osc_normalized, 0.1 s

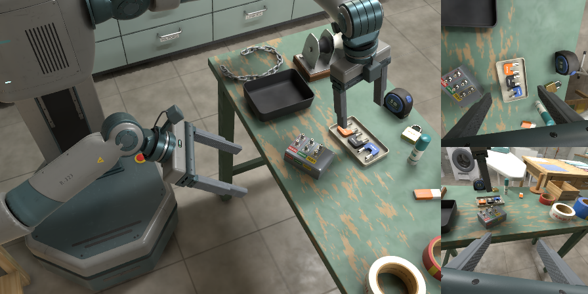R 506 339 126, 27 80 -54, 95 -32 0, 100. L 460 681 117, 17 18 -97, -16 98 15, 100. Camera 979 105 905, -56 23 -80, 38 92 0

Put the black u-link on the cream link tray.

[0.000, 0.000, 0.000, 0.000, 0.000, 0.000, -0.56, -0.001, 0.000, 0.000, 0.000, 0.000, 0.000, -0.56]
